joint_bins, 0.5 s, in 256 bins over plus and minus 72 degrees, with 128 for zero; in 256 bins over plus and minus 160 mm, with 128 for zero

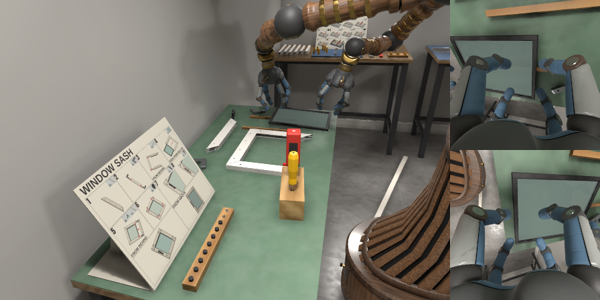R joints 58 52 -117 133 28 -92 111, 472 -85 79, 29 8 -95, 82 -53 21, 84, tips 0 -51 179, 52 0 179, 0 52 179, -52 0 178. L joints 14 78 -106 69 95 -76 -70, 704 -11 87, -20 -4 -98, 56 82 -15, 84, tips 0 52 179, 52 0 179, 0 -51 179, -52 0 179. Torso joints 467. Base. Camera 84 1424 653, 48 -74 -46, -85 -52 -6

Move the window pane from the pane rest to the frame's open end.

128 128 128 128 128 128 128 109 128 128 128 128 128 128 128 128 128 128 128 128 121 127 130 119 130 126 125 109 128 128 128 128 128 128 128 128 128 128 128 128 128 128 128 128
